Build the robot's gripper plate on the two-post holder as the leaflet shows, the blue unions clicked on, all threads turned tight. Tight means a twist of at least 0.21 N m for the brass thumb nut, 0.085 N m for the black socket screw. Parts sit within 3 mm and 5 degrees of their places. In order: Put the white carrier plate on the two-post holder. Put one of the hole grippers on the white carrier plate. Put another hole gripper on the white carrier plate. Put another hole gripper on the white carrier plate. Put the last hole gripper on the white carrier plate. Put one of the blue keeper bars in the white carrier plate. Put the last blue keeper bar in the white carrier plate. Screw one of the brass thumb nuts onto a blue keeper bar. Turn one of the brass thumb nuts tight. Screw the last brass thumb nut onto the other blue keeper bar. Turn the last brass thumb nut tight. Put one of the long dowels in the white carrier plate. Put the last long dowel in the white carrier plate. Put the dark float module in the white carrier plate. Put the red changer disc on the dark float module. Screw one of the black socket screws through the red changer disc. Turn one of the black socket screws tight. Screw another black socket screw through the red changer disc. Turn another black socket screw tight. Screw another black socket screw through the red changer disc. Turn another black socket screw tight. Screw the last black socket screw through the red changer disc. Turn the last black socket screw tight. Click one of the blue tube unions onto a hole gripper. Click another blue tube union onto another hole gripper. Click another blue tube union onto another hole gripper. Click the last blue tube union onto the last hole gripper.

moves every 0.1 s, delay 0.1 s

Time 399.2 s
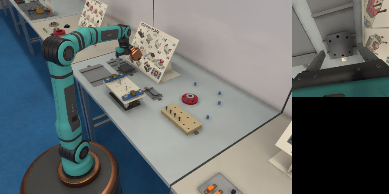C536 R464701617500600500583500556096

hold
hold
R500498498
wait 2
R500507497
R501516497
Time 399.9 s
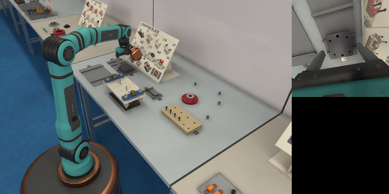C536 R464701617500600500583500556096

R501523497
R500524498
R500518498
hold
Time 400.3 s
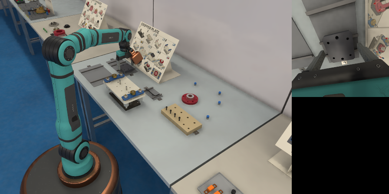C536 R464708616500600500583500556096

hold
R499500499500500500460
R499499499500500500460
R499499499500500500460
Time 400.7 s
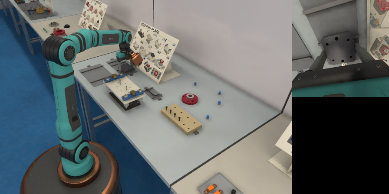C536 R465709616500600500583500556079

R499499499500500500490
R499499499500500500490
R499499499500500500490
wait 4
R500489498
R500477496
R500460488
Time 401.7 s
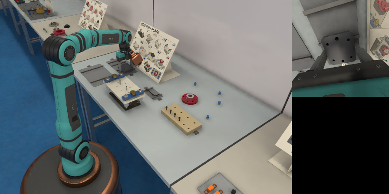C536 R464708616500600500583500556080

R500447476
R501442461
R502445448
R502452438
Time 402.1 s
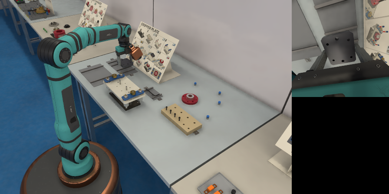C536 R465692607500600500583500556080

R502460432
R502467427
R502472424
R503476423
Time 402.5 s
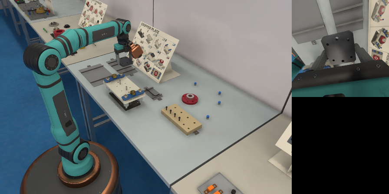C536 R466682586500600500583500556080

R503480421
R503483421
R502486420
R502489420
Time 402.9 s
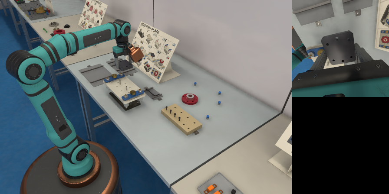C536 R467676563500600501582500557080

R502494421499501500500
R502504425
R502513433
R501521450
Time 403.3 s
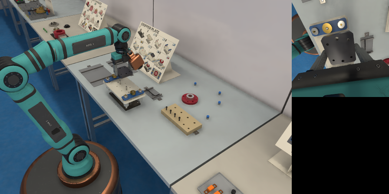C536 R467677540500600501583500556080

R501523468
R500518483
hold
R499503497
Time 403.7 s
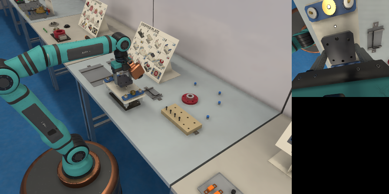C536 R468683532500600500583500556080

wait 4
R499498500
hold
hold
R499499500
R499500500
R499502500
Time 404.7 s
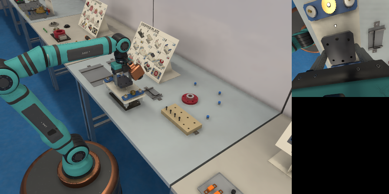C536 R468683532500600500583500556080

R499503500
R499505500
R499506499
R499506499
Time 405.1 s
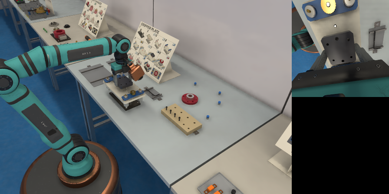C536 R468685532500600500583500556080

R499506499
R499506500
R499506500
R499506500
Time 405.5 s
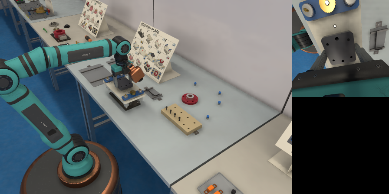C536 R468687532500600500583500556080

R499506500
R499506499
R499505499
R499503499
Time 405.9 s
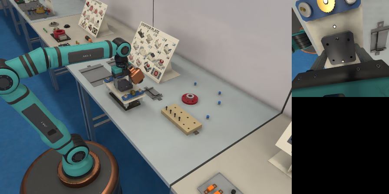C536 R468690532500600500583500556080

R499502500500500500512
hold
hold
hold
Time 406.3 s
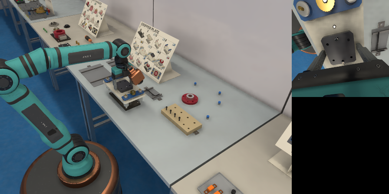C536 R468691532500600500583500556092

hold
hold
R500490499
R503481499500501499500
R514472499501502499500
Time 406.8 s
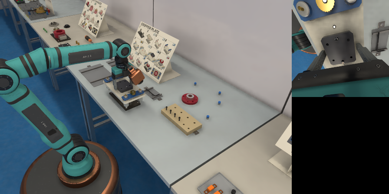C536 R468689532500600500583500556092

R527471499501503500468
R545476499500505500500
R559484499500505500500
R568494498500506500500
